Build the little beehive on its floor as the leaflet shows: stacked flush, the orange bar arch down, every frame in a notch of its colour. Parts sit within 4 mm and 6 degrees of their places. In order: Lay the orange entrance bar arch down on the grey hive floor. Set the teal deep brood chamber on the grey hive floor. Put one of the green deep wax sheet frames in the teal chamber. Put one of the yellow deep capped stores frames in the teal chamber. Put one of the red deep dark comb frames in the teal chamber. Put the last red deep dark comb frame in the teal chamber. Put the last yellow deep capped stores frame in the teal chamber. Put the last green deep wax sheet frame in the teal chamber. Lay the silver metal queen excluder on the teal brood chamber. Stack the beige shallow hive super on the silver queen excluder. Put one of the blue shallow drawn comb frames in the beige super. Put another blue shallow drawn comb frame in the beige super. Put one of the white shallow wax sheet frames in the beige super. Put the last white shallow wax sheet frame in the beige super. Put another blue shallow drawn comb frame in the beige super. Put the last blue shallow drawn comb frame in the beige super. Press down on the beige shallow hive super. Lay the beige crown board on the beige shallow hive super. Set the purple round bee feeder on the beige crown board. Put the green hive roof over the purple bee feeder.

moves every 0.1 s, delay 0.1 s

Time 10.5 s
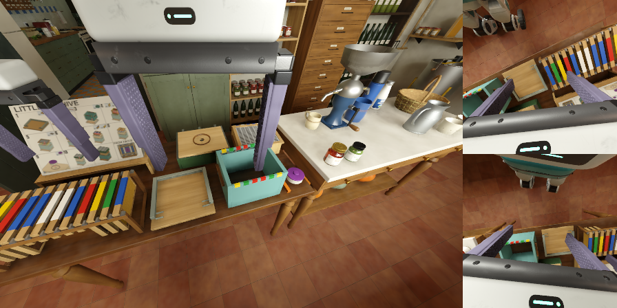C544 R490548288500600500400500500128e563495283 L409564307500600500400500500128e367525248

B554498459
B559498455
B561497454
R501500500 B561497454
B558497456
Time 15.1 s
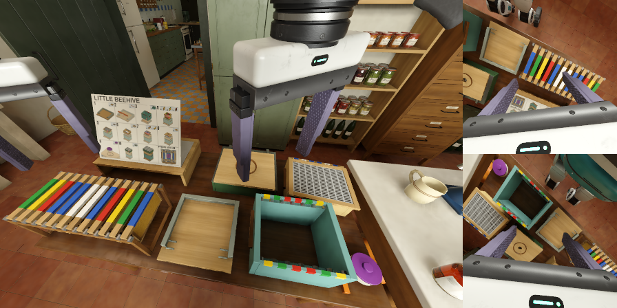C544 R521557296504600503412505452109e590506284 L409565308502600497412500452108e368525253

R538511511501482498500e532509486 L501502500499482499500
R537510511501482498491e530514488 L501501501499483499490
R537511511501482498500 L501501501499483499500
R537513511501482498491 L502501501499482499491
R537514511502482498500 L502502500499482499500
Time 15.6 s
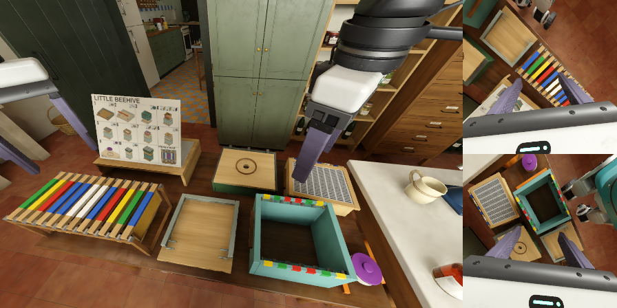C544 R542564302505600506434508425081e607515277 L410566308505600496434500425079e367525253

R536514511502482499491 L501502500499482499490
R536515510502482499500 L501501501500482499500
R535516510502482499491 L501501501500482499491e499498496
R534518511502482499500 L501501501500483499500
R534519510502482498491 L501501501499483499490
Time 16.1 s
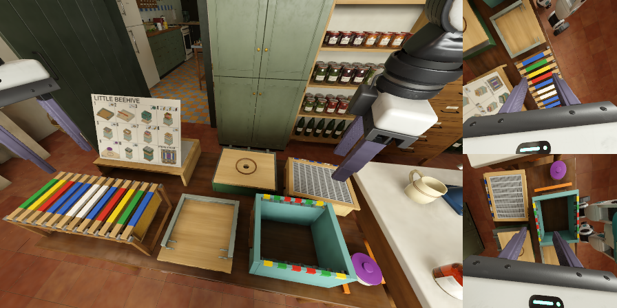C544 R561572308503599511463512408063e622527265 L411567308508600497463500407060e367525251

R534520510502482498500 L502502501499482499500
R533520510502482499491e516514474 L502502501500482499491
R532521510502482500500e515512472 L501501501500482498500
R532522509502482500491 L501501501500482498490
R531524509502482499500 L501501501500483499500
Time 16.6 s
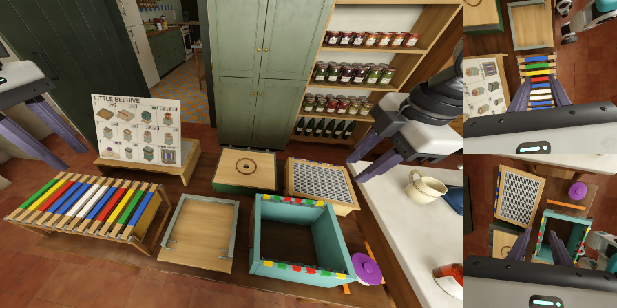C544 R580584313500599515496515401036e630535251 L411567309511599500497500400031e366526250

R530525509502482499494 L501501501500483499494
R530524509502482500500 L501501501500482499500
R530524508502482500500 L501501502500482499500
R529526507503482500500 L501501502501482499500
R527528506503482500500 L501502501501482499500
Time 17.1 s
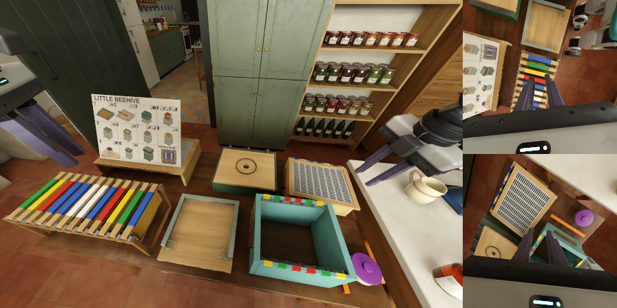C544 R597600318494598518533519407030e634541240 L412568310512599505534500406025e365527248

R524530504502482501500 L501501501501482499500
R521533502502482501500 L501501502500483498500
R516535499502482500500 L501501502500483498500e499499496
R512537496502482500500 L501502501501482499500
R507538493502482501500 L500501501501482499500
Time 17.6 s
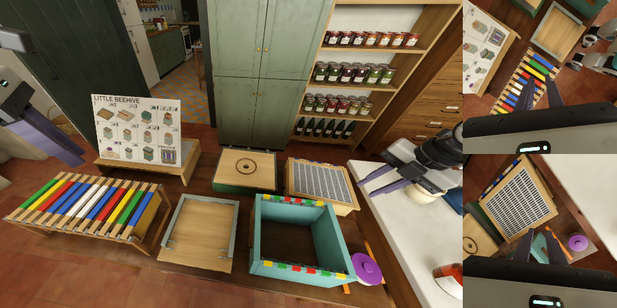C544 R606617318487598517559522422030e635544234 L413569310512599509561500421025e364528246

R502539490502482501500 L500501502501482499500
R496537488502482501500 L501501502501482499500
R492537486501482501500 L501501501501482499500
R489536485501482501500 L500501501501482500500
R486535484501482502500 L500502502501482500500
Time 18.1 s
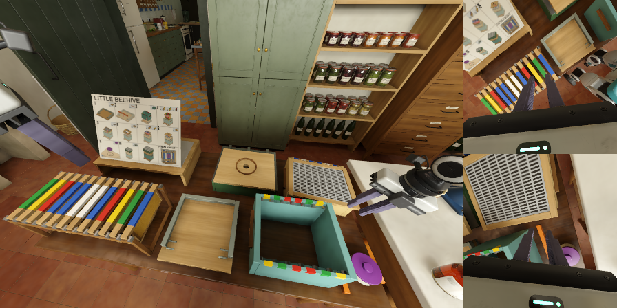C544 R604638311479597514581525447030e635546234 L413569311509598515584500446025e364529244

R485534483501482502500 L500502502501483499500
R486534483501483501500 L500501501501483499500
R487533483501484501500 L500501501501483499500
R488529485501485502500 L500501501501484500500e501496500
R491522489500488501500e498503511 L500501501501488500500
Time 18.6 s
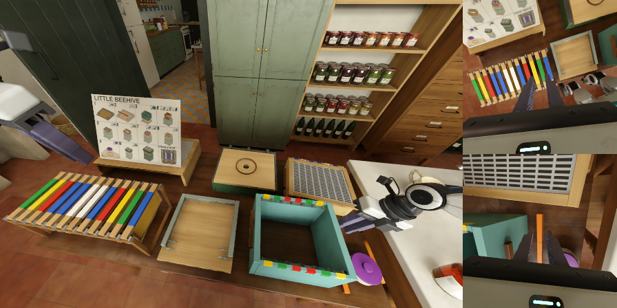C544 R597656302472596507593529476030e634550237 L413570312505598520597500476025e364528244

R493515493500492501500 L500500501501493500500
R497507497 L499501500500496500500
R499503498500499500500
hold
hold
R497506499500498500500
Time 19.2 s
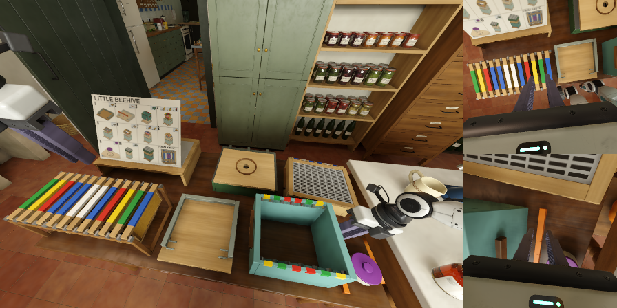C544 R595660300471596505594529483030e634550240 L413571312503598520599500483025e364528244

R495513497500497500500
R497517497
R499516499
R500509500
hold
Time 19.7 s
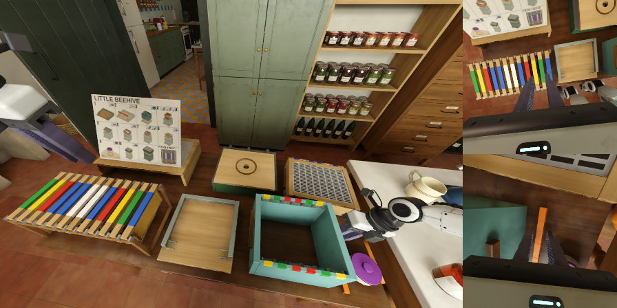C544 R593667299471596504595529486030e632553244 L413571312503598520599500483025e364528244

hold
R500500500500500500470
hold
hold
hold
hold
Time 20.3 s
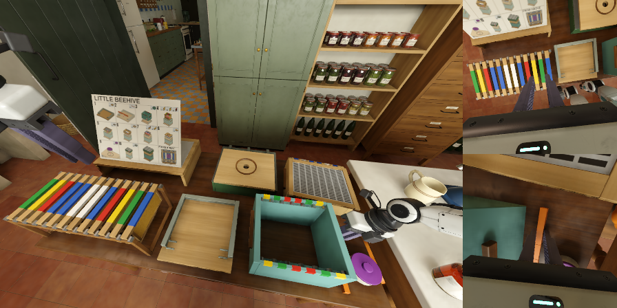C544 R594667299471596504595529486015e633553243 L413571312503598520599500483025e364528244

hold
R500492501
R501481501
R505466502
R508455502
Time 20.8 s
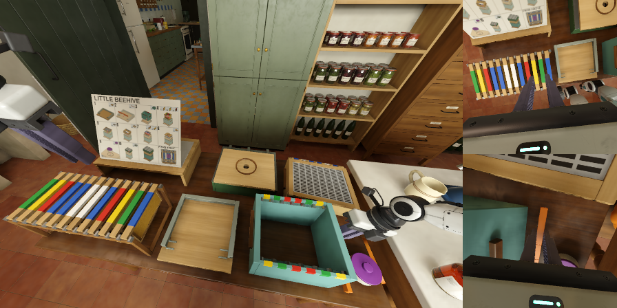C544 R594661299471596504595529486015e634550239 L413571312503598520599500483025e364528244

R509449502
R509447503
R506446503
R501446503
R492448502
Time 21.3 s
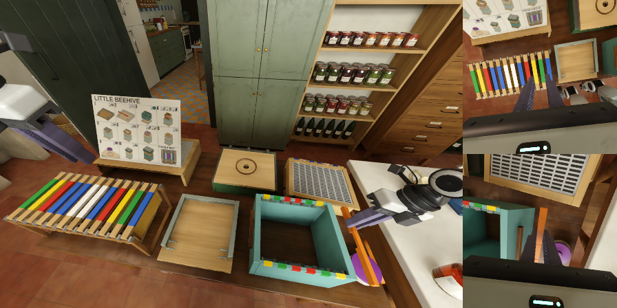C544 R598633301471596505595529486015e635545228 L413571312503598520599500483025e364528244

R482452500
R470460499499504500500
R460469498499509499500
R452479498499513498500
R448488497499515498500
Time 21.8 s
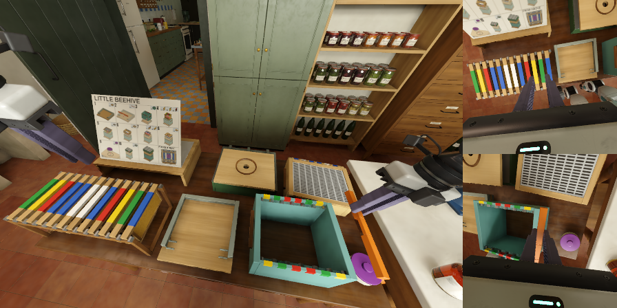C544 R583610301474596507593527477015e635544231 L413571312503598520599500483025e364528244

R447493497499517498500e495497532 Le500500499
R446495497499518498500
R446496496498518498500
R446497495498518499500 L500500500
R447497496498518499500
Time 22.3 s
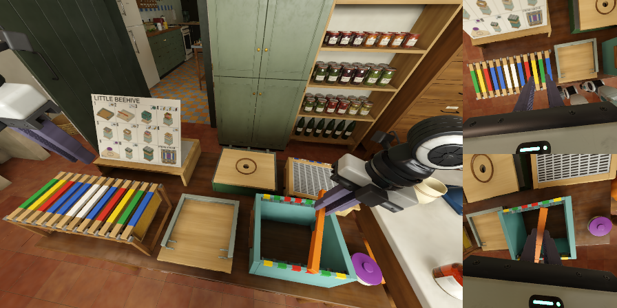C544 R554607299482598512583522448015e629541256 L413570312503598520599500483025e364527244

R446498495498518498500e464491562
R446499495498518498500e454489561
R446501494498517499500e447492555
R446503493497517499500e443496549
R447506493497518499500e438498542
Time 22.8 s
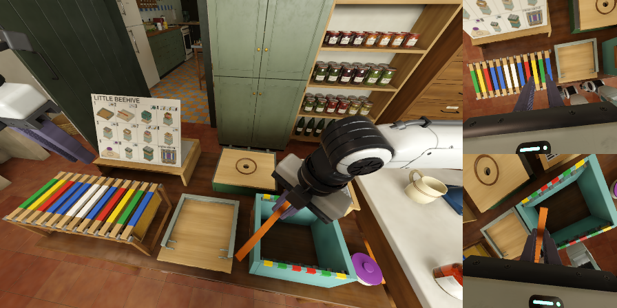C544 R521607296491599513559516421015e602537287 L413570312503598520599500483025e364527244

R447510492498518499500e437500534
R448514491498517500500
R451520490497517500500
R455528490497518500500
R462536491497518500500
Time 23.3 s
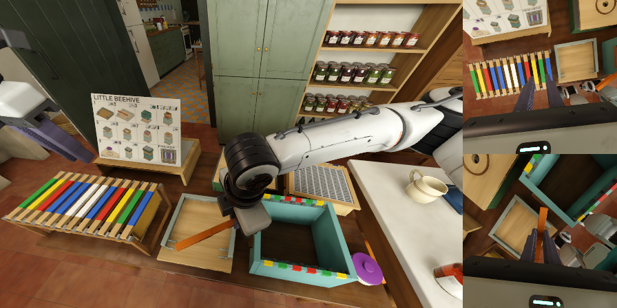C544 R496614292497599510533511406015e568541301 L413570312503598520599500483025e364527244

R469543492497517500500
R476548494498517501500
R482551495498517501500
R488551496497516501500
R492547497497515501500
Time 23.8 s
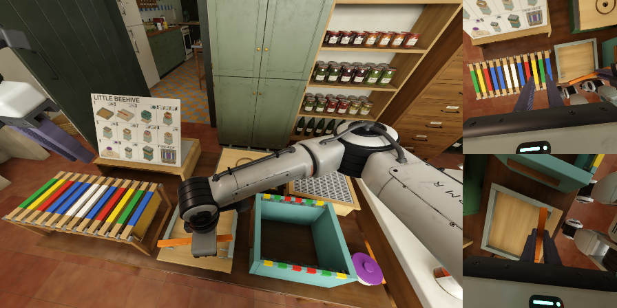C544 R482639288501600505501505400015e553558300 L413570312503598520599500483025e364527244

R495536498498512501500e493520494
R497524499499508501500
R499512499
hold
hold
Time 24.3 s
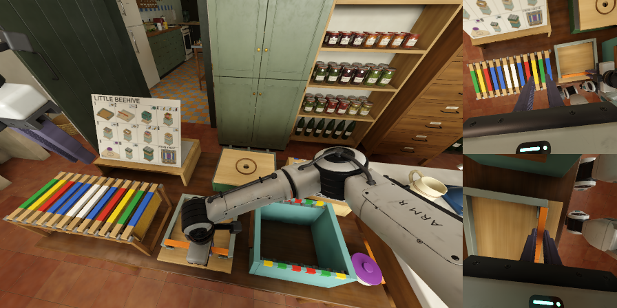C544 R480654287500600503485503401015e551566298 L413570312503598520599500483025e364528244

hold
R501499501500500499500
R501500502500500498500
R501501501500500497500
R500503500500500496500
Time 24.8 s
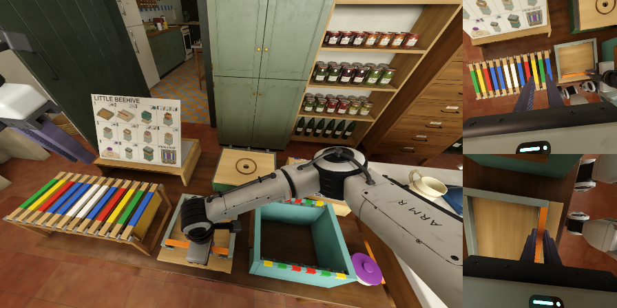C544 R480654288503600503485503401015e549565298 L413570312503598520599500483025e364528244

R499504500
R498504501500500500500
R499508501500500503500
R500512501501500504500
R500509499501500503500
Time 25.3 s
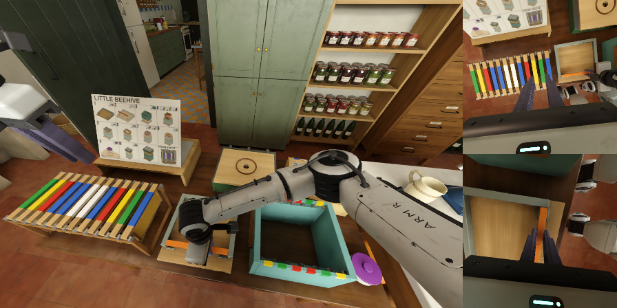C544 R480657288502600503485503401015e549567298 L413570312503598521599500483025e364528244

R500508498
R500511499
R501513499
R501514499
hold
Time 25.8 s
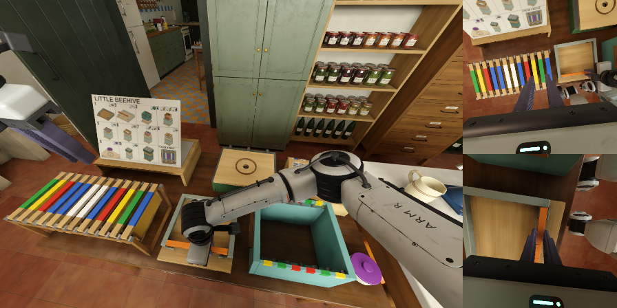C544 R479657289501600504486504401015e549568298 L413570312503598521599500483025e364528245

hold
R501505499
R502497499500500499500
R501496499500500497500
R499497499500500496500
R498500500
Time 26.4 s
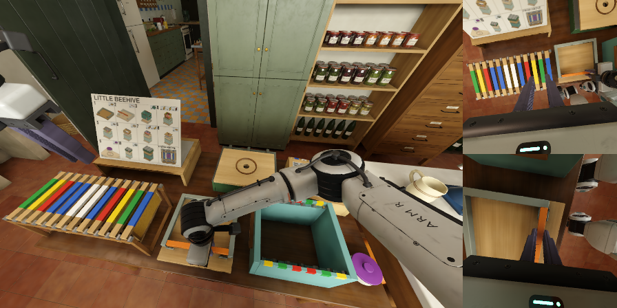C544 R480656288504600504486504401015e548567297 L413570312503598520599500483025e364527244

R498503501
R499508501500500502500
R500512501500500504500
R501509500500500503500
R501505498
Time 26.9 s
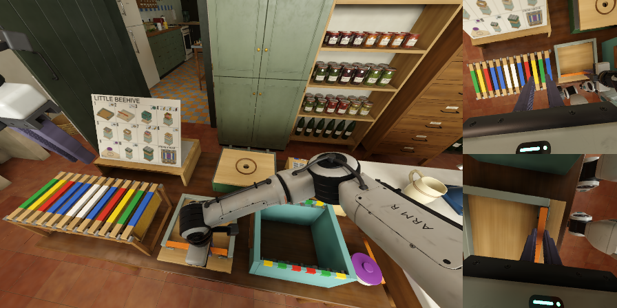C544 R479659288500600504486504401015e550569297 L413570312503598520599500483025e364528244

R500506498
R500508499500500499516
R500509499
hold
hold
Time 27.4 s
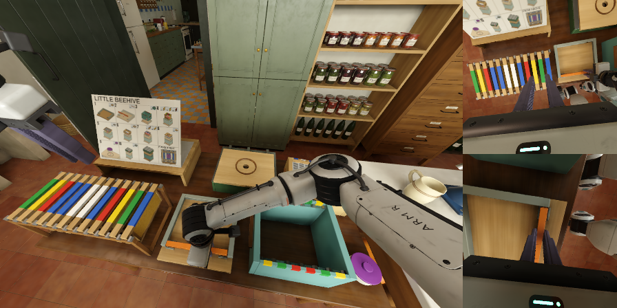C544 R479659288500600505486505401015e549569297 L413570312503598521599500483025e364528244

hold
R500500500
hold
hold
hold
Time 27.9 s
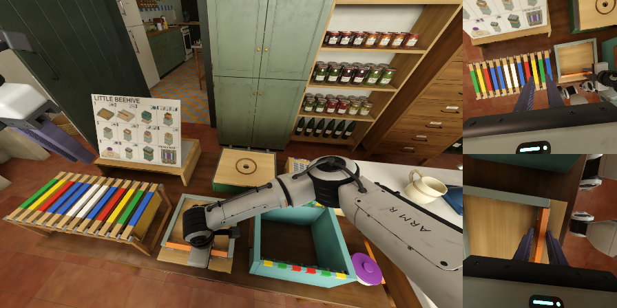C544 R479662288501600504486504401031e549570296 L413570312503598520599500483025e364528244

R501491499497501500500
R502484498496501501469
R502488499497500501500
hold
hold
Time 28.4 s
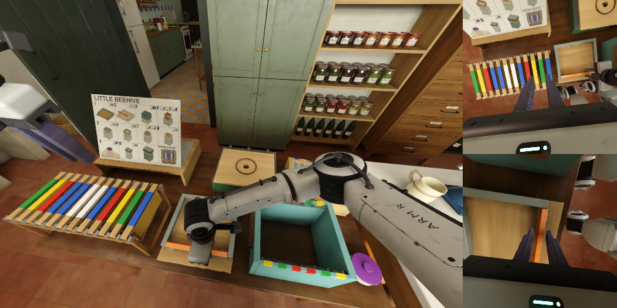C544 R480657287500600500485500401000e551568297 L413570312503598520599500483025e364528244

hold
R500501499
hold
hold
hold
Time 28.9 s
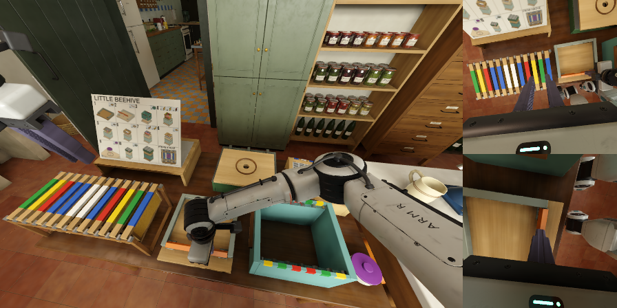C544 R480657287500600500485500401000e551568297 L413570312503598520599500483025e364528244

R500499500503500500528
R500497500506500499500e494493502
R499497499510500499500
R499498498513500498500
R500499497514500497500
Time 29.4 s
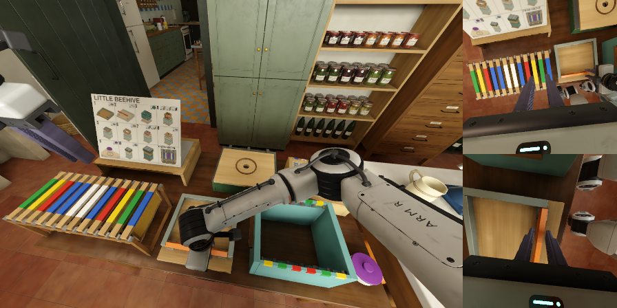C544 R480656287502599514485514402028e547566298 L413570312503598520599500483025e364527244

R500500498514500498500
R499502499511500498500
R499503499508500499500
R500506501505500499500
R501509502
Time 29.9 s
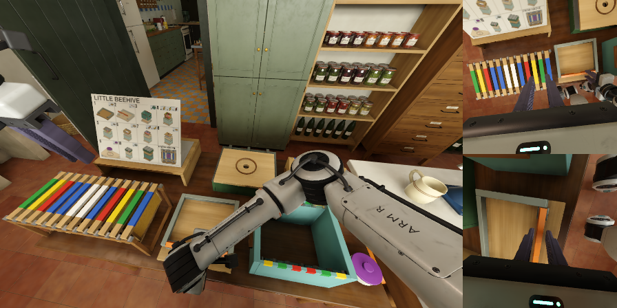C544 R480657286505594532486533407028e539567296 L413570312503598520599500483025e364527244

R501509503
R500507502
hold
R500501500
R500500500500500500472
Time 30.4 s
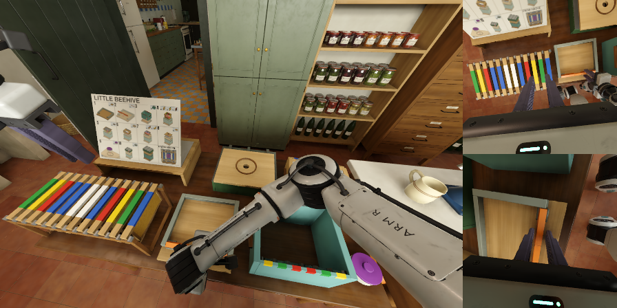C544 R480660287505594532486533407028e539568295 L413570312503598520599500483025e364527244

hold
hold
hold
hold
hold
R500500500494500501500
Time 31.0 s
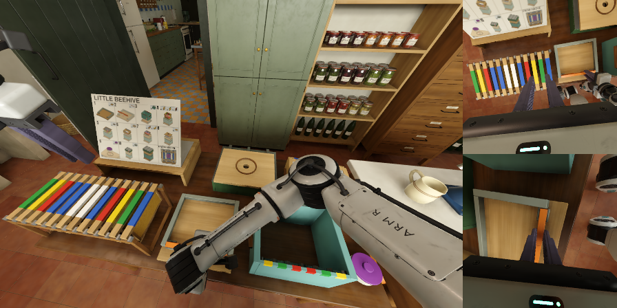C544 R480660287505594533486533407015e539568295 L413570312503598520599500483025e364527244

R500499500488500501500
R500499500485500502500
R500499501485500503500
R500500501486500503500
R499500501488500502500e511500501
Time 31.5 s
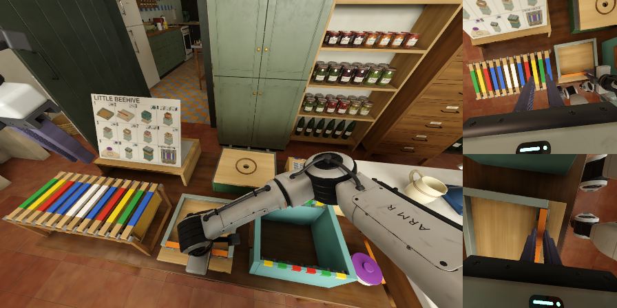C544 R480660287502600507485507401015e548568297 L413570312503598520599500483025e364527244

R500501501493500501500
R500502501
R501503500499500500500
R501503500
hold
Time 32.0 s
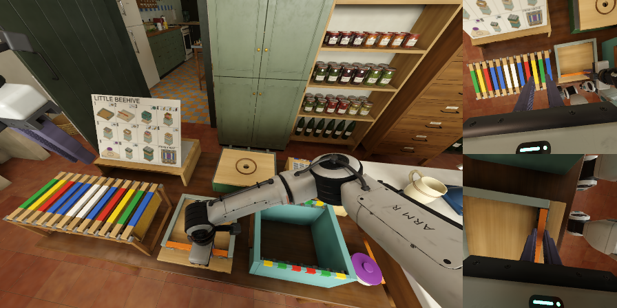C544 R480661288500600500486500401015e550569297 L413570312503598520599500483025e364528244

R500501500
hold
hold
R500501500500500500516
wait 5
R500495500
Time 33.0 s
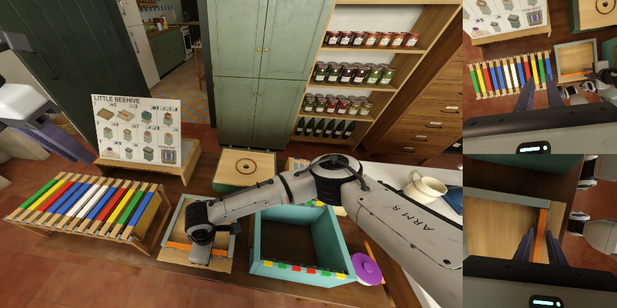C544 R480661288501600500485500401031e550569297 L413570312503598520599500483025e364528244

R500486500
R501474501500500501500
R501462501501500502500
R505454503501500503503e515473508
R511452505500500503500e521472507
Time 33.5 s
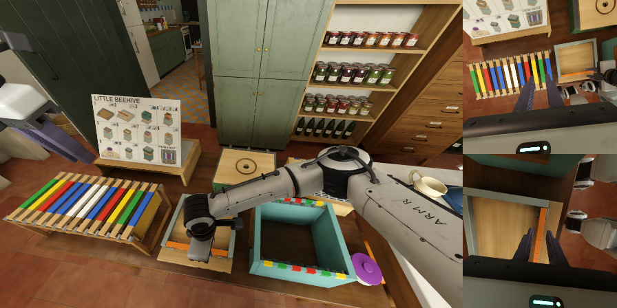C544 R480648288498600501486501401031e555560300 L413570312503598520599500483025e364528244

R518454508500500504504e530475504
R526460511500500504500e538477501
R534467514500500503500
R540475516500500503500
R544483518500500503505
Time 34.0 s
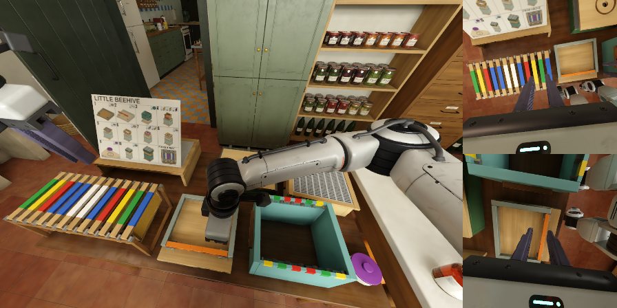C544 R494626294491600502485500401035e578549299 L413571312503598520599500483025e364528244

R546489520500501503500
R547493520500500504500
R548495520500500504500
R548496520501500503500e546496469
R547496520501500503500e540495468
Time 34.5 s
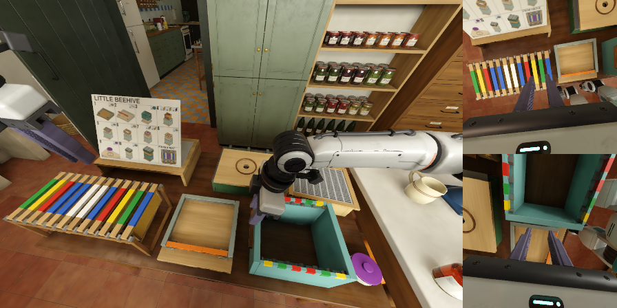C544 R520620304483599502485500401040e607547285 L413570312503598520599500483025e364528244

R548496520500500503500e537496466
R548496521501500503500
R545499520501500503500
R539504517500500503500
R529509512500500502500
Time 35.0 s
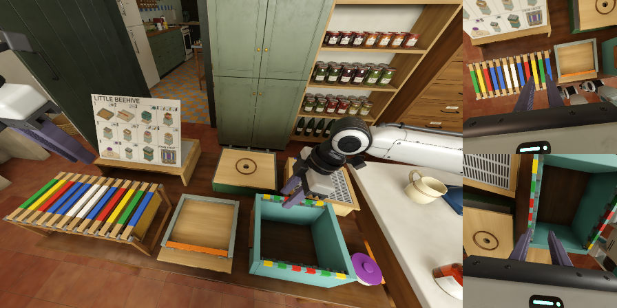C544 R547619316476597503485500401040e622547267 L413570312503598520599500483025e364528244

R517513507501500501500
R508511503
R502505501500501500500
hold
hold
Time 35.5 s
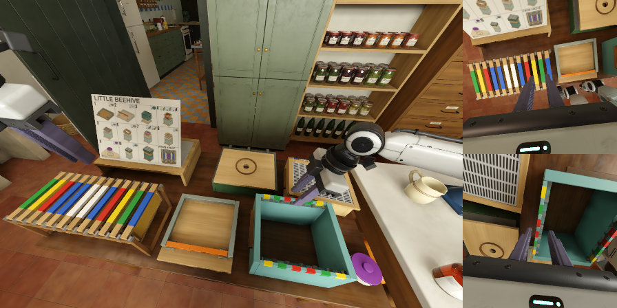C544 R552623318474597504485500401040e624548265 L413570312503598520599500483025e364528244

R500508500
R500518500
R500528500
R500535500
R500536500e495511505
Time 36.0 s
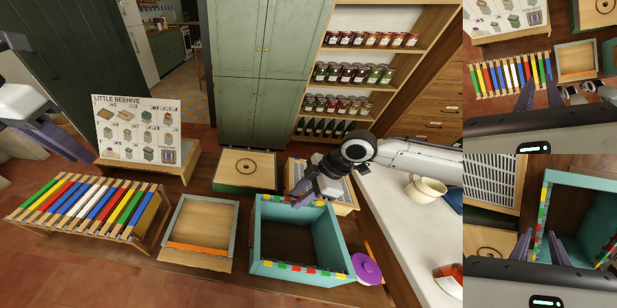C544 R552633318475597504485500401040e623552266 L413570312503598520599500483025e364528244

R500533500e495507506
R500525501e496508504
R500517500
R500508500
hold
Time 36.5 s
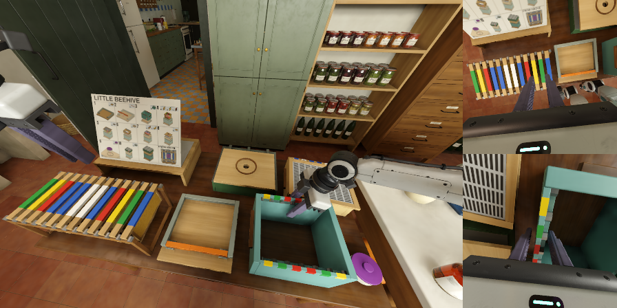C544 R552647318475597504484500401040e621556267 L413570312503598520599500483025e364527244

hold
R500499500500499500460
R500500500
R500500501500500500500
hold
